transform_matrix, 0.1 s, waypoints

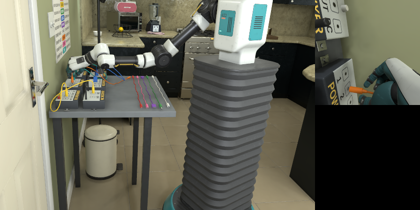R 597 -563 937, 5 -68 -73, 99 -3 10, 7, tips 15 31 125, 15 63 126, 7 43 74, -10 40 66, -21 39 60. Base. Camera 1085 909 1338, -55 -76 -34, -82 57 6
matrix: 0.091 0.995 0.048 0.597 0.730 -0.034 -0.682 -0.563 -0.677 0.097 -0.730 0.937; gripper: 0.007; thumb: 0.015 0.031 0.125; index: 0.015 0.063 0.126; middle: 0.007 0.043 0.074; ring: -0.010 0.040 0.066; little: -0.021 0.039 0.060
base: 0.000 0.000 0.000

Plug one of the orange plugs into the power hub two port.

matrix: 0.077 0.996 0.048 0.596 0.731 -0.023 -0.682 -0.565 -0.679 0.088 -0.729 0.937; gripper: 0.000; thumb: 0.015 0.039 0.125; index: 0.016 0.053 0.126; little: -0.022 0.039 0.059
